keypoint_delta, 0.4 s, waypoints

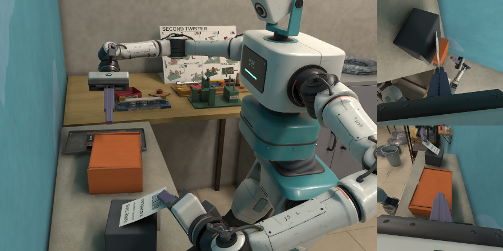R -227 471 1018, 13 62 -78, -99 0 -16, 0. L -32 484 647, -46 23 86, -50 -87 -4, 0. Base. Camera 610, 2 43 90, 100 -4 0

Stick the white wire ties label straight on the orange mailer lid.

R500500500 L486436532495497498499504498 B500500500
